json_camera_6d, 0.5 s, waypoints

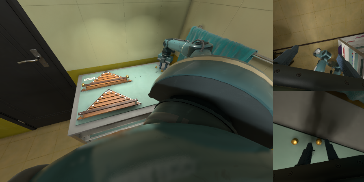R 228 -196 796, 0 66 75, 76 48 -43, 35. L -486 360 35, -1 66 75, 13 -74 66, 110. Base. Head -51 48. Camera 503, 0 -67 -75
{"right": {"position": [0.228, -0.196, 0.796], "rotation": [0.649, -0.569, 0.505, 0.761, 0.484, -0.432], "gripper": 0.035}, "left": {"position": [-0.486, 0.360, 0.035], "rotation": [-0.991, -0.105, 0.081, 0.133, -0.741, 0.658], "gripper": 0.110}, "base": [0.000, 0.000, 0.000], "head": [-0.891, 0.842]}

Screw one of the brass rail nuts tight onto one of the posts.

{"right": {"position": [0.228, -0.185, 0.808], "rotation": [0.649, -0.570, 0.505, 0.761, 0.484, -0.432], "gripper": 0.035}, "left": {"position": [-0.486, 0.360, 0.034], "rotation": [-0.991, -0.105, 0.081, 0.132, -0.742, 0.658], "gripper": 0.110}, "base": [0.000, 0.000, 0.000], "head": [-0.891, 0.842]}
